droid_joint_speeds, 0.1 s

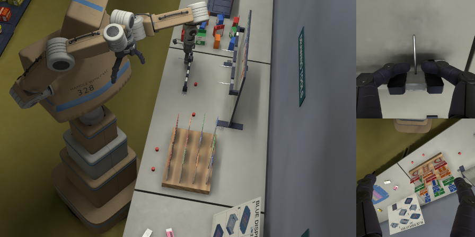R joints 156 -18 -124 50 63 107 -152, 253 49 538, 9 0 -100, 0 100 0, 126, tips 0 -74 146, 0 74 147. L joints 111 55 120 102 41 2 61, 62 625 34, 0 0 -100, -59 81 0, 15, tips 0 16 130, 0 -16 131. Torso joints 578. Base. Camera 1072 -618 1729, -37 45 -82, 70 71 7

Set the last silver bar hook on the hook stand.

[0.00, 0.00, 0.00, 0.00, 0.00, 0.00, 0.00, 0.00, 0.000, 0.000, 0.000, 0.000, 0.000, 0.000, 0.00, 0.00, 0.00, 0.00, 0.00, 0.00, 0.00, 0.89, 0.000, -0.035, 0.000, 0.000, 0.032, 0.000, 0.000, 0.000, 0.000, 0.00]
